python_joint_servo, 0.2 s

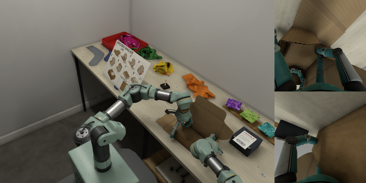R joints 104 38 -104 115 -159 79 158, 639 -134 35, 80 11 -60, -7 99 8, 6, tips 0 -16 131, 3 6 131, -8 6 132. L joints 101 18 -85 81 -130 115 95, 596 63 43, 21 -1 -98, 34 94 7, 70, tips 0 -3 139, 96 -55 129, -13 -9 146. Torso joints 150. Base. Camera -149 -433 984, 48 61 -63, 80 -60 3
right.servo_j([1.808, 0.655, -1.812, 1.999, -2.780, 1.370, 2.757])
right.gripper.move(0.006)
right.move_thumb(0.000, -0.016, 0.131)
right.move_index(0.003, 0.006, 0.131)
right.move_middle(-0.008, 0.006, 0.132)
left.servo_j([1.769, 0.307, -1.491, 1.411, -2.265, 2.000, 1.656])
left.gripper.move(0.070)
left.move_thumb(0.000, -0.003, 0.139)
left.move_index(0.096, -0.055, 0.129)
left.move_middle(-0.013, -0.009, 0.146)
torso.move(0.150)
base.move(0.000, 0.000, 0.000)

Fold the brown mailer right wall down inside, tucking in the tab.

right.servo_j([1.807, 0.633, -1.904, 2.012, -2.874, 1.354, 2.885])
right.gripper.move(0.000)
right.move_thumb(0.000, -0.010, 0.129)
right.move_index(-0.001, -0.001, 0.126)
right.move_middle(-0.001, 0.001, 0.127)
left.servo_j([1.756, 0.305, -1.499, 1.414, -2.274, 1.993, 1.665])
left.gripper.move(0.068)
left.move_thumb(0.000, -0.015, 0.129)
left.move_index(0.092, -0.053, 0.132)
left.move_middle(0.000, 0.004, 0.138)
